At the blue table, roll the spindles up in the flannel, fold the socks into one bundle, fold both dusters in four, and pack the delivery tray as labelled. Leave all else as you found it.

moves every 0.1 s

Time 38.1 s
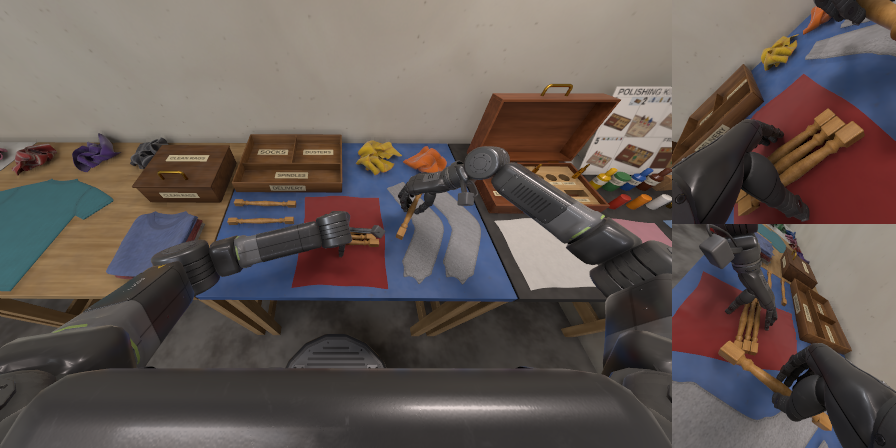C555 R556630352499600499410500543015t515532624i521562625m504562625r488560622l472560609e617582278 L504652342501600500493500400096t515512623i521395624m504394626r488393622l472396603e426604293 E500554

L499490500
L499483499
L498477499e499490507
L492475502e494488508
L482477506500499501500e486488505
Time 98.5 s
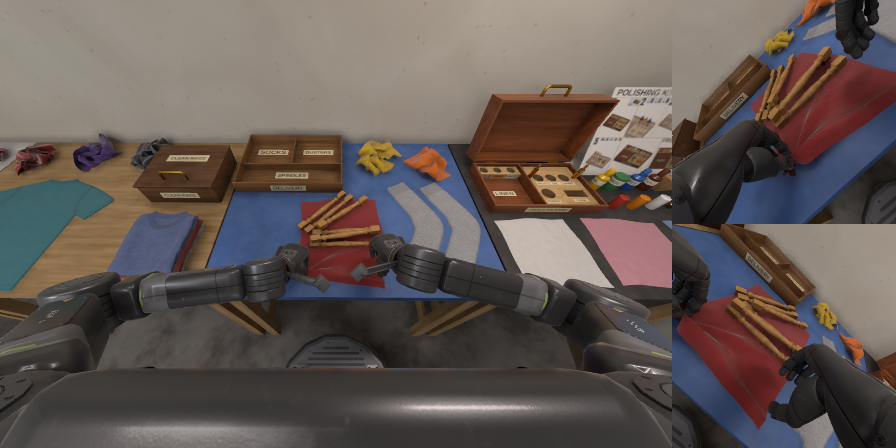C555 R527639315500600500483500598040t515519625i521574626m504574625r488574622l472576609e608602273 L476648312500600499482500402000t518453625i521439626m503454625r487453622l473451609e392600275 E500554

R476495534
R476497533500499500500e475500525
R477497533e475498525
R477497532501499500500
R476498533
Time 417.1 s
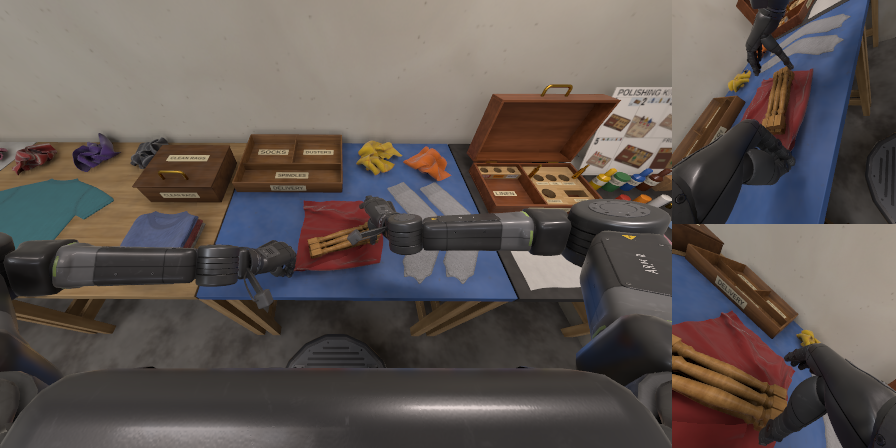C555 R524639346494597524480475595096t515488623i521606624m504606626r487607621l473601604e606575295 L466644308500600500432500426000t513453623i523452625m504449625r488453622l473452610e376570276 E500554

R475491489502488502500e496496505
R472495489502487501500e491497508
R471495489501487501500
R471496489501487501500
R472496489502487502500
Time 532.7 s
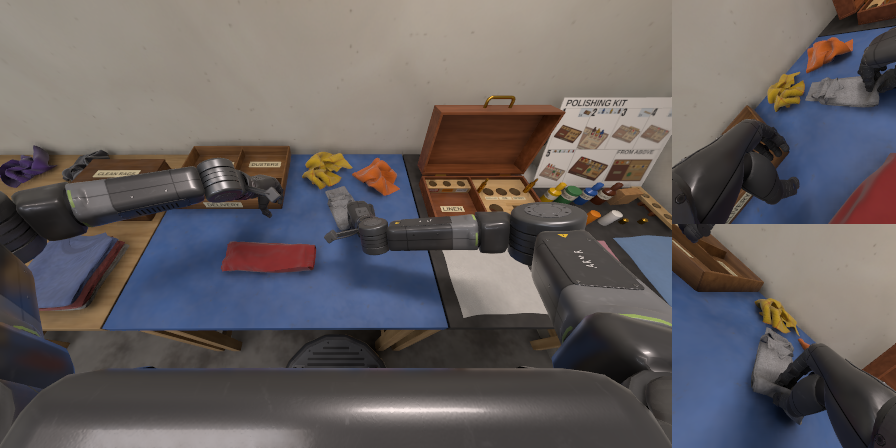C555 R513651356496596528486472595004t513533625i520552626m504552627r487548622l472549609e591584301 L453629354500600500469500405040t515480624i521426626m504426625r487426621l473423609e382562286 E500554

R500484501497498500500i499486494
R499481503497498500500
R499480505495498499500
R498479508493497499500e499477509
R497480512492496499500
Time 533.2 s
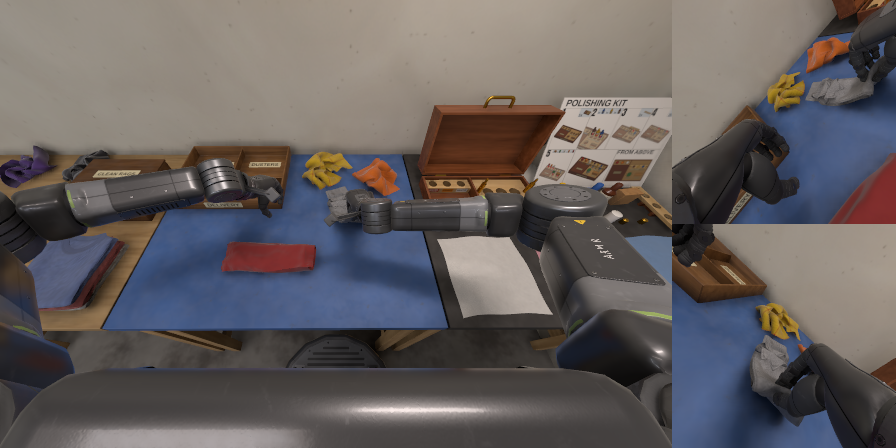C555 R512642358496598518481481596004t513533625i520552626m504552627r487548622l472549609e592576304 L453629353500600500469500405040t515480624i521426626m504426625r487426621l473423609e382562286 E500554

R496481516492495498500
R495485519491494498500
R493488522490492497500
R492491524490492497500
R491492524490492498500
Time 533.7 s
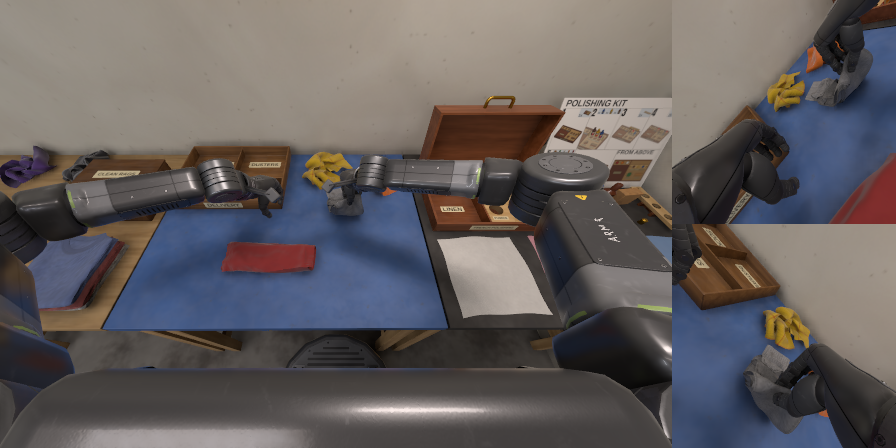C555 R509636368499600502470498595004t514533625i519552626m504552627r487548622l472549609e585565309 L453629353500600500469500405040t515480624i521426626m504426625r487426621l473423609e382562286 E500554

R494495516494495499500
R498497506498498500500e492494504
hold
hold
hold
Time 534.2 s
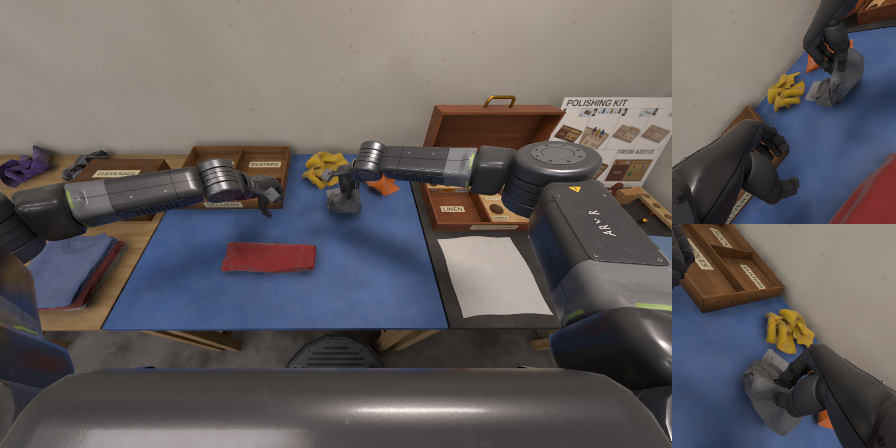C555 R507635372500600497466503594004t514533626i519551626m504552627r487548622l472549609e581562311 L453629353500600500469500405040t515480624i521426626m504426625r487426621l473423609e382562286 E500554

hold
hold
R497503510498497498500
R494506521496495497500
R492507525495494497500
R492508523495494498500
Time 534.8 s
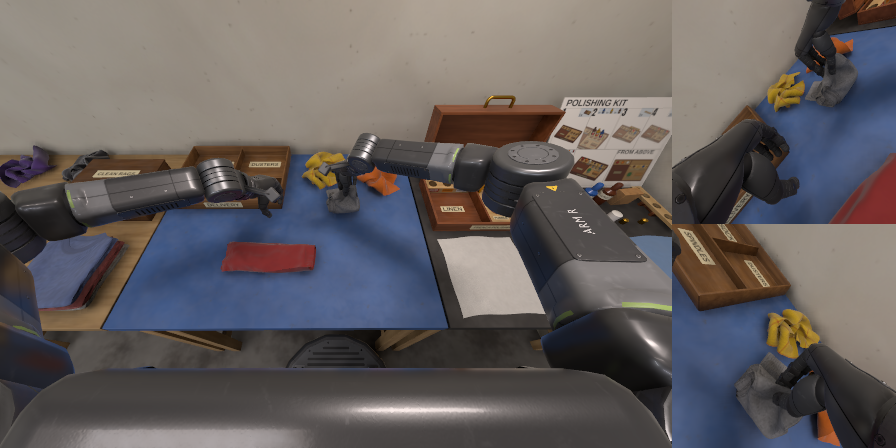C555 R505637379504600491460510591004t514533626i519551626m504552627r487548622l472549609e572564313 L453629353500600500469500405040t515480624i521426626m504426625r487426621l473423609e382562286 E500554

R493510520496496498500
R494511517497497498500
R495512515498498498500
R496513512498498499500
R498512508
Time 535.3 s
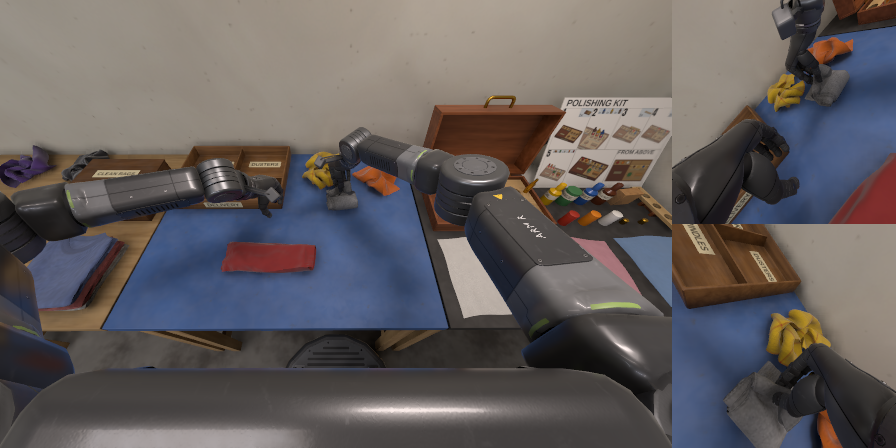C555 R502644388508599485455517588004t514533626i519551626m504552627r487548622l472549609e554571313 L453629353500600500469500405040t515480624i521426626m504426625r487426621l473423609e382562286 E500554

R499510504
R501508502
R501507500500500500500
R501504500
hold
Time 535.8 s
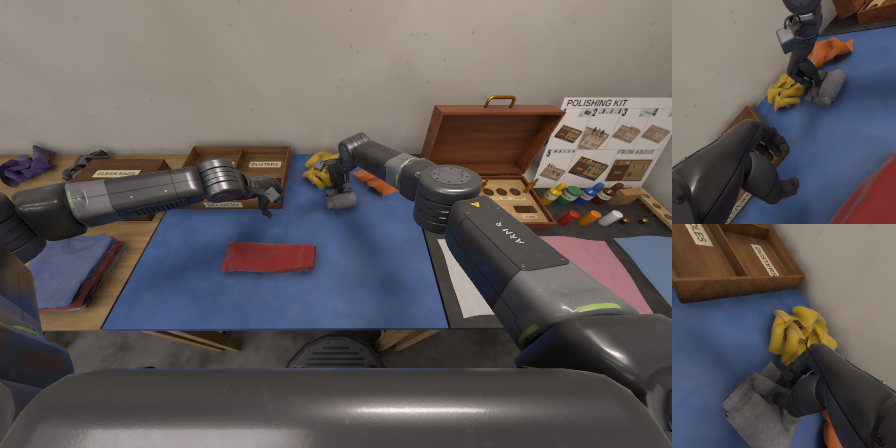C555 R501648390508598484455518587004t514533626i519551626m504552627r487548622l472549609e547574312 L454629353500600500469500405040t515480624i521426626m504426625r487426621l473423609e382562286 E500554

hold
hold
hold
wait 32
R501498500504500502500t503526491i500487495m500492496r500500499
R500497502508500503500t502516494i501496498m500500497r500507500l498507501
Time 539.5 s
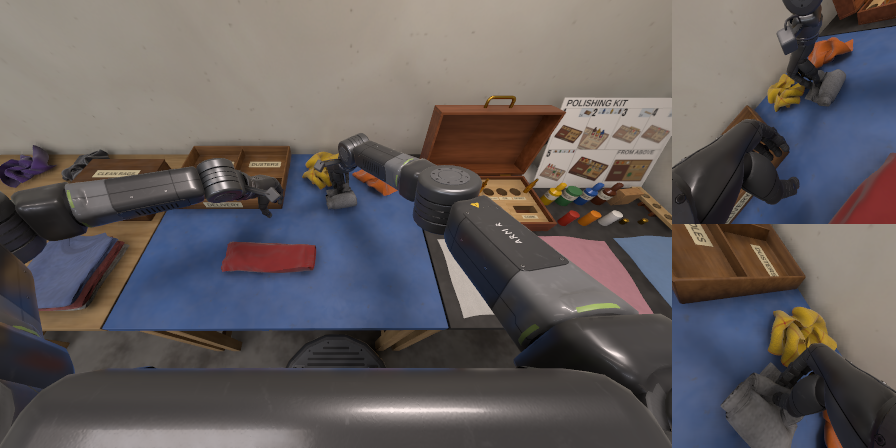C555 R501648390507599486455516588004t514533625i519552626m504552627r487548622l472549609e549574312 L454629353500600500469500405040t515480624i521426626m504426625r487426621l473423609e383562286 E500554

R501497503509500504500t502498498i502511501m500510500r499516501l498518502
R499497503509500505500t501487499i501521499m500520499r500524500l500525500
R499498504510500506500t501484500i500520499r500517500
R498498505512500506500t500484500i500515499m500512499r502507498l502510499e515499500
R498497505513500506500t501489500i500505500m500506500r501505499l501505499
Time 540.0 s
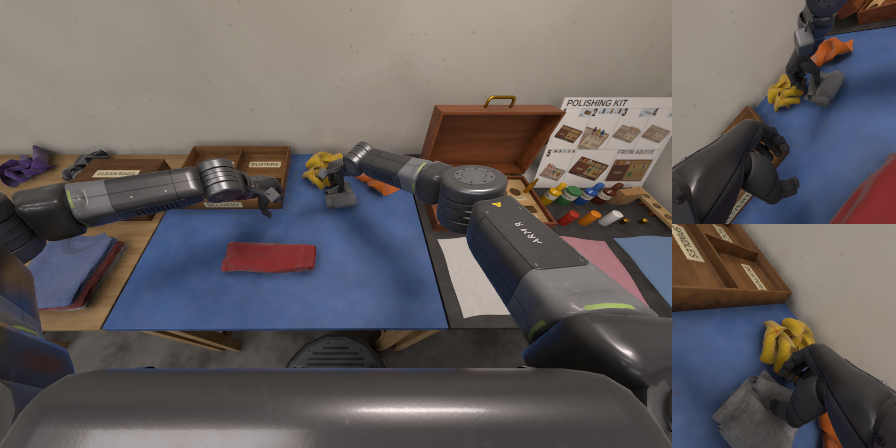C555 R500648394498600505454495589037t515521624i521574625m504572626r487571622l472574609e559574312 L453629353500600500469500405040t515480624i521426626m504426625r487426621l473423609e382562286 E500554

R498497504512500507500m500502500
R498497504510500506500
R498497503509500505500 L501499499
R498497502508500504500t500501500
R500497501506500503500t500502500
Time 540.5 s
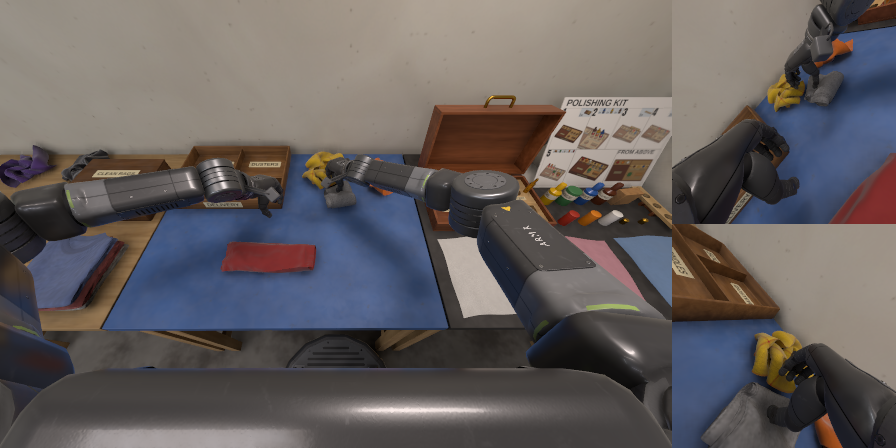C555 R498646397489597523456475586045t515514624i521574626m504574626r488574621l472577609e564577311 L453629353500600500469500405040t515480624i521426626m504426625r487426621l473423609e382562286 E500554

R500494500503501502500t500503500
R501492499499502500500t500504500e500493502
R501489497497503499500t500504500e499487504
R501486495497502498500e503487503
R503485493497502498500
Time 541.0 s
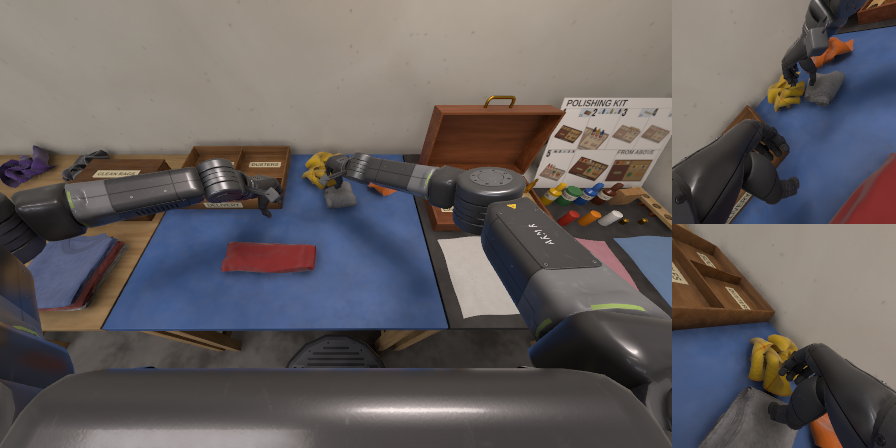C555 R498642396490597523458475587041t515519624i521574626m504574626r488574621l472577609e566574312 L453629353500600500469500405040t515480624i521426626m504426625r487426621l473423609e382562286 E500554

R504485492496502498500
R502489494
hold
hold
R501499499
hold
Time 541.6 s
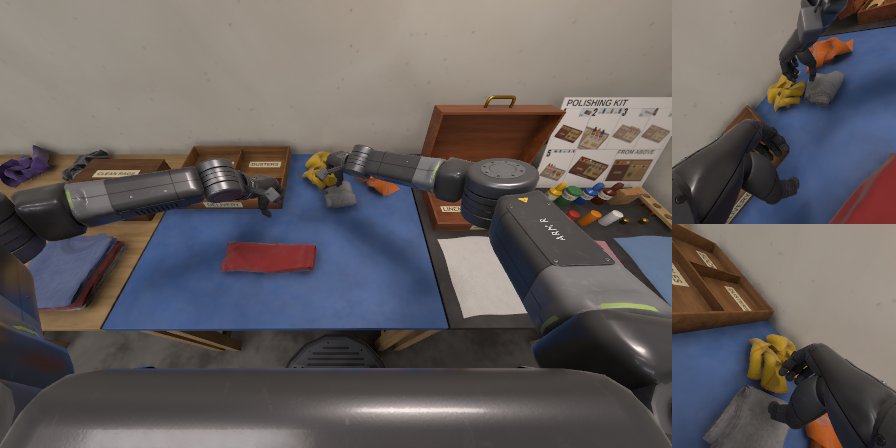C555 R498638394492598519459479589040t515519624i521574626m504574626r488574621l472577609e568571312 L453629353500600500469500405040t515480624i521426626m504426625r487426621l473423609e382562286 E500554

R504498498
R513493495 L503499500500499500500
R524489492499499500500 L505499501500497500500
R531488491 L508499503500497501500
R534489491498499500500 L511498505500497501500
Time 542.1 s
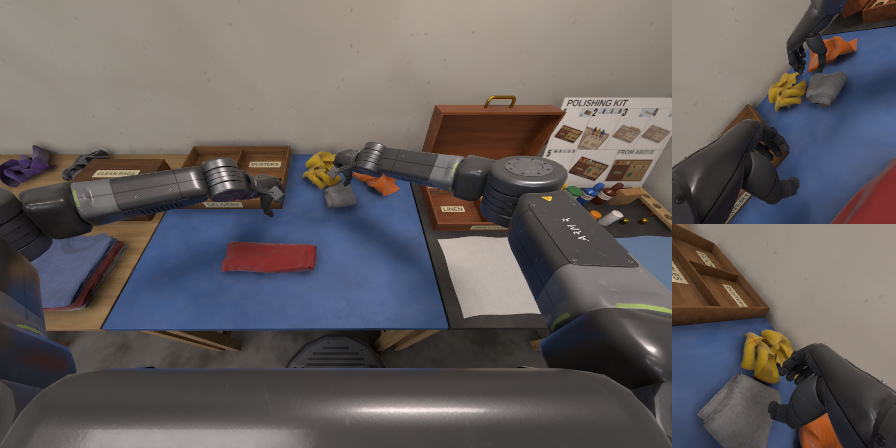C555 R507635392492598518459480589040t515519624i521574626m504574626r488574621l472577609e577569311 L455629354500600500472500404040t515480624i521426626m504426625r487426621l473423609e384562288 E500554

R536491492498499499500e529486493 L513498506500497500500
R538493493498498499500e528485492 L516499508500496500500
R542496493498498500500e529488490 L522500511500494500500
R546497494498497500500 L530501515501491500500
R551497494499497499500 L539503519501489500500
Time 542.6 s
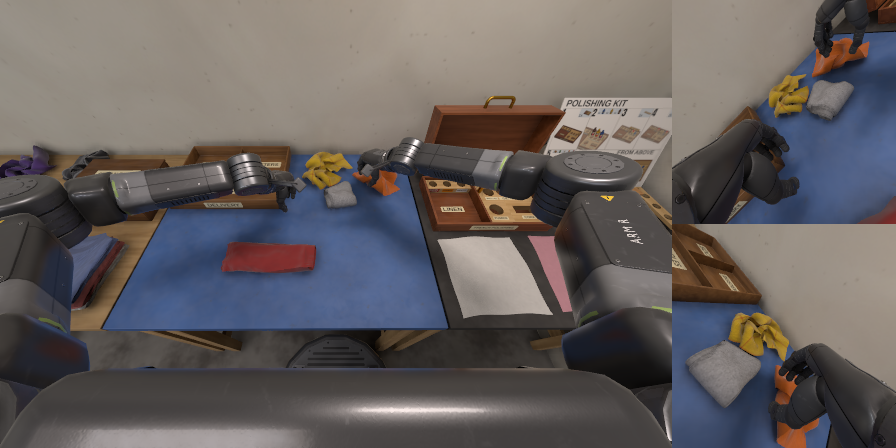C555 R528633389492599515455483588040t515519624i521574626m504574626r488574621l472577609e594562306 L465629360500600500482500402040t515480624i521426626m504426625r487426621l473423609e394565296 E500554

R551497494499497499500 L546504521500489500500
R547498495498497499500 L546504522500489500500e552507528
R541499497498497500500 L543505523501489501500e553505524
R534499498499497499500 L538506523501491501500
R528502498499498499500 L535509522501492500500
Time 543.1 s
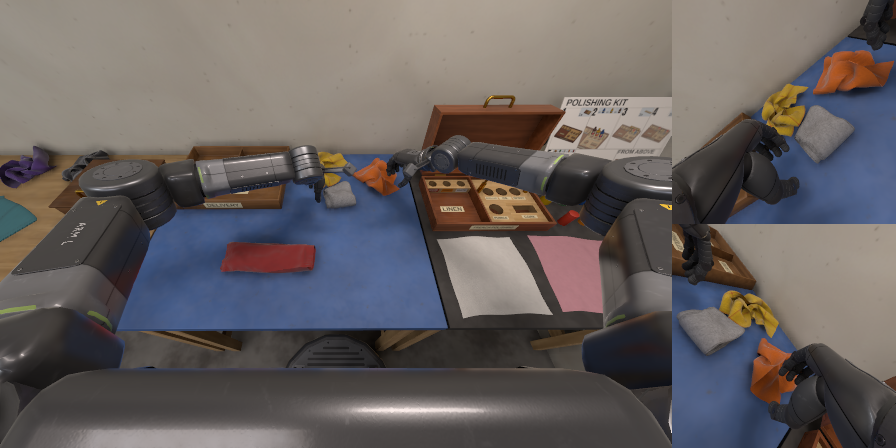C555 R551632387493599512451486586040t515519624i521574626m504574626r488574621l472577609e605559298 L488633372499600499502499400040t515480624i521426626m504426625r487426621l473423609e419569310 E500554

R522503499498498499500 L530510521501493499500
R519505499 L528512520501493500500
R514505498499498499500 L522513517500493500500
R510503499499498499500 L516513513501494500500
R505503499 L509513508501496500500
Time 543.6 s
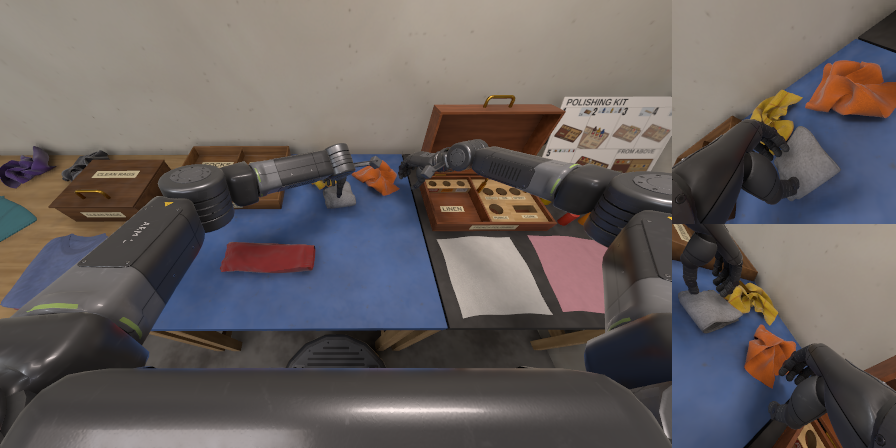C555 R561635387494599509448489584040t515519624i521574626m504574626r488574621l472577609e607563296 L501640383499600499515499401040t515480624i521426626m504426625r487426621l473423609e442574312 E500554

R501501499 L504512504
R499501499 L501511502501499499500
R499501499e498498502 L501512501
Re498498502 L502513501500499500500
L501512500
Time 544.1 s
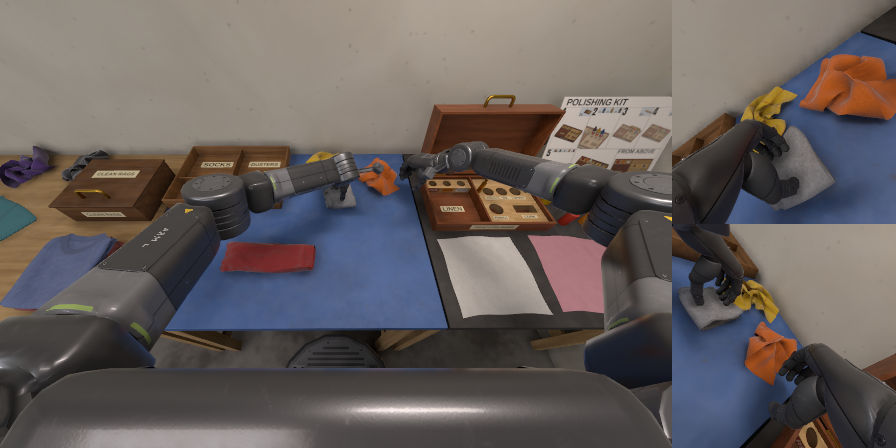C555 R562636387494599509447489584040t515519624i521574626m504574626r488574621l472577609e607563296 L504647385500600500517500401040t515480624i521426626m504426625r487426621l473423609e448578311 E500554

L500507499
hold
hold
R499499499
Lt501501500
L498500499
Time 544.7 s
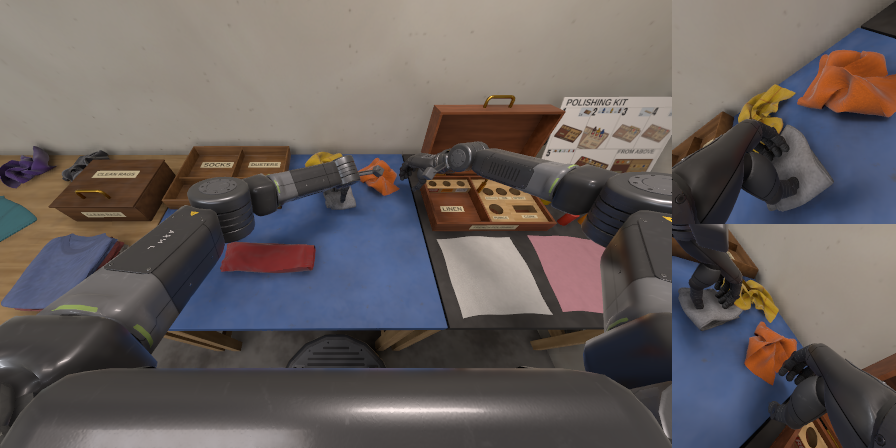C555 R562637387494599509447489584040t515519624i521574626m504574626r488574621l472577609e607563296 L504649385499600500517500402040t515480624i521426626m504426625r487426621l473423609e449579310 E500554

L497501498500499499500i500500499
L494502494501500499500e491499501
L490501488501502500500
L485500482500503500500
L480501475499503500500i500501500
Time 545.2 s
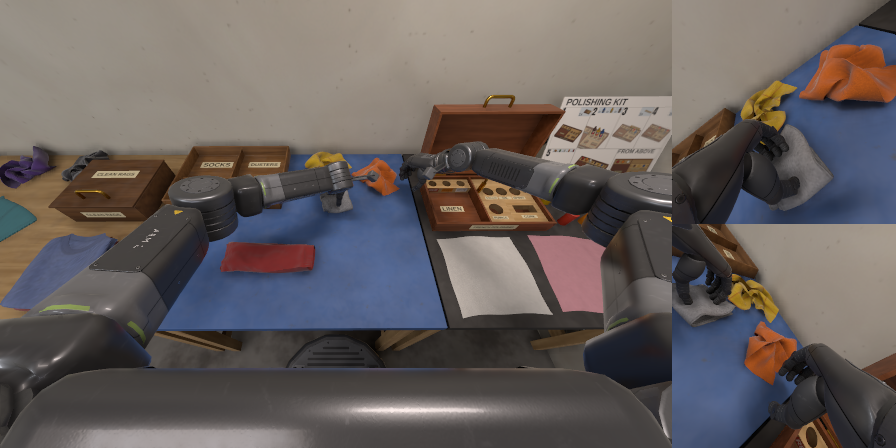C555 R562637387494599509447489584040t515519624i521574626m504574626r488574621l472577609e607563296 L500649381500600501515501401040t516480624i521425625m504426625r487426621l473423609e441579311 E500554

L476501470499503500500t499501500
L473501468500502500500m499500500
L473501469500503500500i500501501e462498493
L473501472499503500500
L473500476499503500500
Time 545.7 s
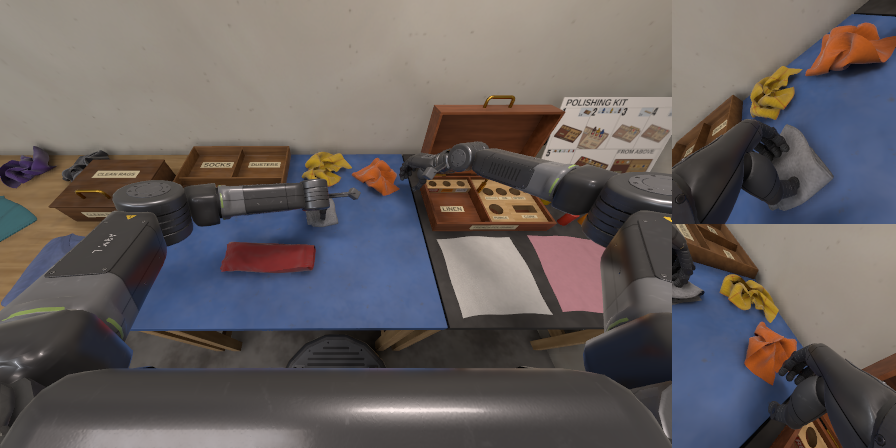C555 R562637387494599509447489584040t515519624i521574626m504574626r488574621l472577609e607563296 L488649366500600501510501401040t516480624i521426626m503426625r487426621l473423609e421578307 E500554

L473501478499503500500
L473501481499503500500
L473501483500503500500t499501500m501500500
L472501484500503500500e473494488
L471501485499503500500
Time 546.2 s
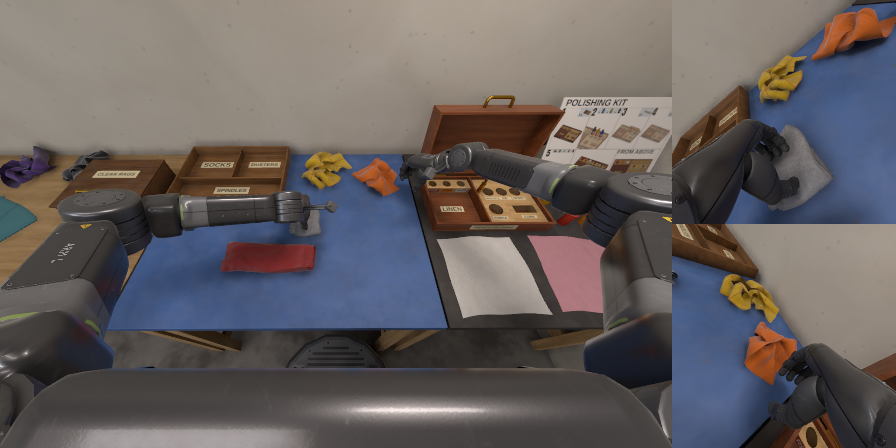C555 R562637387494599509447489584040t515519624i521574626m504574626r488574621l472577609e607564296 L473650356501600501504501400040t515480624i521426626m504426625r487426621l473423609e405577301 E500554

L473500488499503500500i500501499
L474501490500503500500t498501501
L476501493500503501500
L478501495
L479501496500502500500t499501500
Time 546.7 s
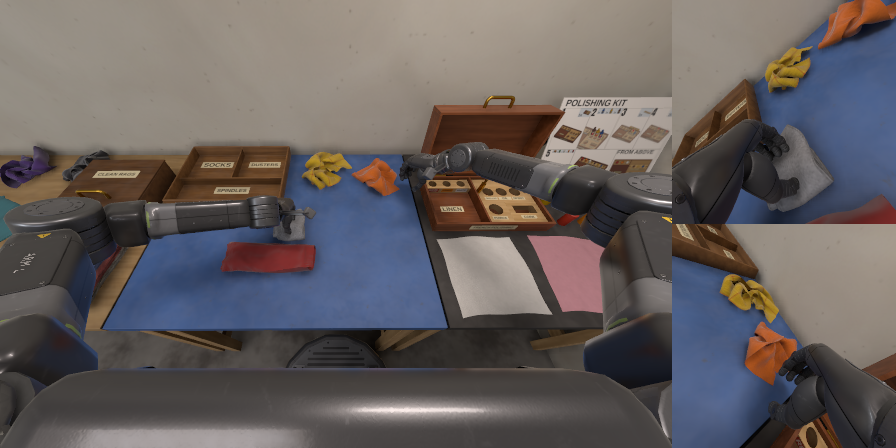C555 R562637387494599509447489584040t515519624i521574626m504574626r488574621l472577609e607564296 L461650353500600501500501400040t515481625i521427625m504426625r487426621l473423609e394575295 E500554

L481501497500503500500i500499500m499500501
L485501498
L492500498
Li500500501
L498501499
hold
Lt500501500m500499500
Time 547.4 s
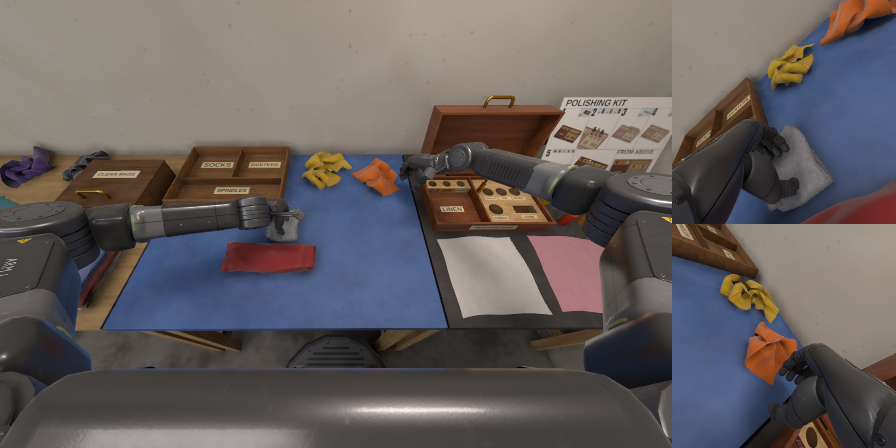C555 R562637387494599509447489584040t515519624i521574626m504574626r488574621l472577609e607564296 L457650352500600501497501400040t515481625i521426626m504426626r487426621l473423609e390574291 E500554

hold
hold
L498493499499500500500i500499500e499493502
L498485499m500500499e497488502
L499481500
L501480500t500499500
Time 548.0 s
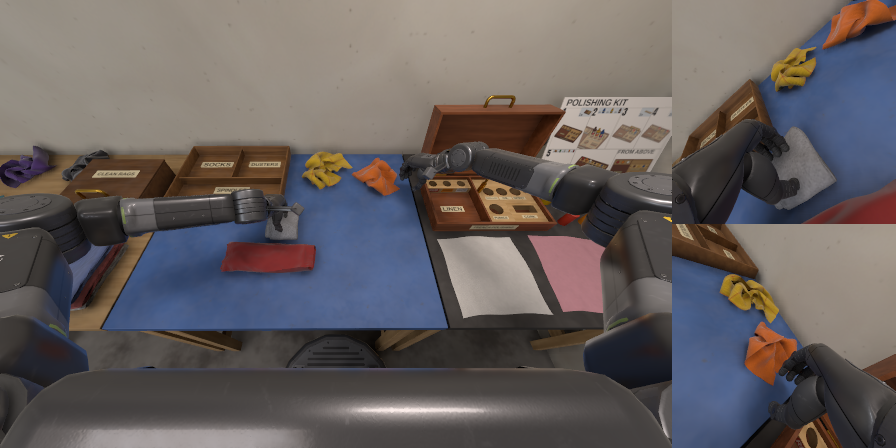C555 R562636387494599509447489584040t515519624i521574626m504574626r488574621l472577609e608563296 L457644352500600500497500400041t515481625i521425626m504426625r487426621l473423609e389570292 E500554

L506481502501500500500
L512483503502500500500i500501500m500500501
L522485507502499500500
L531485511502498500500
L538486514503498500500e532499524
